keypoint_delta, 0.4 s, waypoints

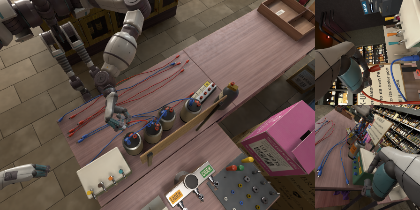R -504 920 48, 24 97 5, 95 -24 19, 10, tips 24 36 133, 26 80 135, 8 54 93. L -99 811 248, 81 30 -50, 41 32 85, 0, tips 25 -48 133, 28 -64 135, 8 -56 78. Base. Camera 1184, 4 91 40, 100 -4 0

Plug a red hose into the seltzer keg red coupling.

R500501500496501499504499501t500500500i500501500m500500500 L575564524492462468484467471t502482489i504517488m500500500 B500500500
